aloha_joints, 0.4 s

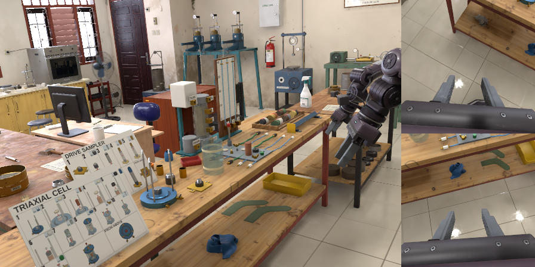R joints 36 103 -50 128 -57 -28 -30, 405 -458 248, 44 -30 -85, -56 -83 0, 50. L joints 117 69 -96 134 -84 -8 -26, 454 245 376, 50 0 -86, 0 -100 0, 50. Torso joints 810. Base. Camera 590 1249 759, 24 -93 -28, -97 -22 -8
[2.036, 1.205, -1.682, 2.332, -1.461, -0.132, -0.449, 0.45, 0.622, 1.805, -0.875, 2.242, -0.996, -0.494, -0.528, 0.46, 0.810, 0.000, 0.000, 0.000]

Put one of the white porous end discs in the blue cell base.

[2.033, 1.200, -1.684, 2.325, -1.459, -0.134, -0.452, 0.45, 0.621, 1.796, -0.871, 2.235, -1.001, -0.494, -0.530, 0.46, 0.810, 0.034, -0.014, -0.010]
